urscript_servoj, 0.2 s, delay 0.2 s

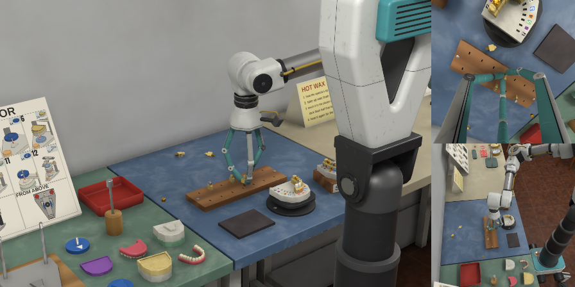R joints 61 35 -92 106 61 -79 -19, 498 -90 44, 0 0 -100, -6 100 0, 7, tips 0 -3 198, 12 6 199, -11 6 199. Torso joints 515. Base. Camera -753 878 869, 74 -52 -42, -58 -82 -1
servoj([1.0595, 0.6042, -1.6085, 1.8479, 1.0646, -1.3872, -0.3333])
rq_move(245)
set_thumb([0.000, -0.003, 0.198])
set_index([0.012, 0.006, 0.199])
set_middle([-0.011, 0.006, 0.199])
set_torso([0.515])
set_base([0.000, 0.000, 0.0000])

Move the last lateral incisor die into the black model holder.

servoj([1.1318, 0.6564, -1.6798, 1.9701, 1.0987, -1.3913, -0.8407])
rq_move(255)
set_thumb([0.000, 0.000, 0.197])
set_index([0.004, 0.002, 0.196])
set_middle([-0.003, 0.002, 0.196])
set_base([0.000, 0.000, -0.0001])
